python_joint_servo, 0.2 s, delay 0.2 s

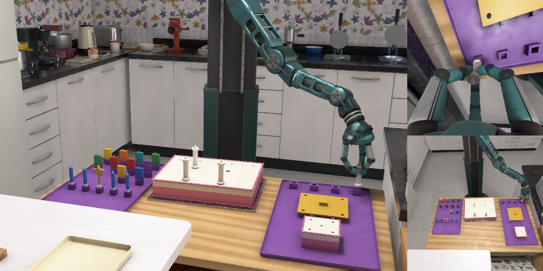R joints -49 37 40 -19 -31 -152, 475 426 90, 9 10 -99, -82 -55 -14, 9, tips 0 -13 151, 11 6 150, -11 7 150. Torso joints 840. Base. Camera 1989 38 653, -95 -7 -29, -8 100 1
arm.servo_j([-0.857, 0.643, 0.700, -0.335, -0.546, -2.647])
arm.gripper.move(0.009)
arm.move_thumb(0.000, -0.013, 0.151)
arm.move_index(0.011, 0.006, 0.150)
arm.move_middle(-0.011, 0.007, 0.150)
torso.move(0.840)
base.move(0.000, 0.000, 0.000)

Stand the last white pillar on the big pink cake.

arm.servo_j([-0.808, 0.466, 1.182, -0.303, -0.880, -2.655])
arm.gripper.move(0.011)
arm.move_thumb(0.000, 0.009, 0.137)
arm.move_index(-0.014, -0.009, 0.130)
arm.move_middle(0.015, -0.009, 0.131)
